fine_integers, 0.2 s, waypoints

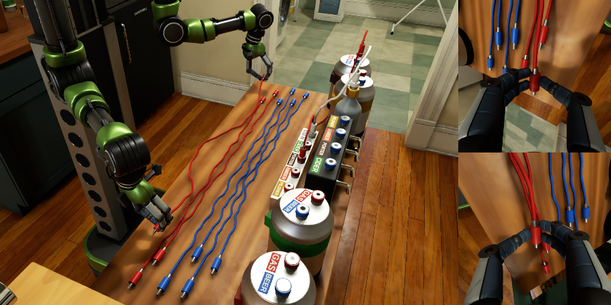R 367 -346 54, 40 7 -91, 91 -17 38, 11, tips 0 -13 142, 12 15 146, -12 15 146. L 356 454 77, 41 -2 -91, -91 -11 -40, 11, tips 0 14 142, 12 -14 146, -12 -13 146. Base. Camera 760 -804 747, -31 71 -63, 92 40 0
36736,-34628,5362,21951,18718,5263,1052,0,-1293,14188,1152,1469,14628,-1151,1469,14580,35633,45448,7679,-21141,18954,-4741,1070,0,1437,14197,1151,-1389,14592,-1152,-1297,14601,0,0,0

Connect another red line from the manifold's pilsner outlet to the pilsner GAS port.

40418,-30586,7746,22695,16404,8875,0,0,1070,12955,1152,-998,13473,-1152,-873,13525,38757,42159,14069,-20842,16043,-8479,0,0,-1094,12904,1151,972,13431,-1152,963,13448,-31,-5,0
